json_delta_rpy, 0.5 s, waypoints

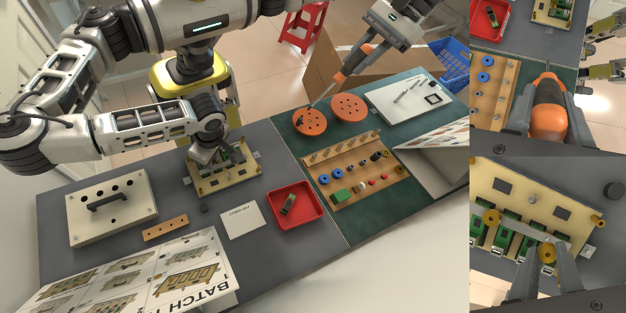R 333 -107 885, -1 0 -100, 54 -84 0, 20. L 350 271 1086, -4 -49 -87, -100 8 0, 29. Base. Camera 607 -212 1451, -40 26 -88, 48 88 5

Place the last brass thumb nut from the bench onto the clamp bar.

{"right": {"position": {"x": -2.1, "y": 0.4, "z": -8.3}, "rotation": {"roll": 0.0, "pitch": -0.1, "yaw": 2.2}, "grip": 0.00}, "left": {"position": {"x": 0.0, "y": 0.1, "z": 0.4}, "grip": 0.01}}
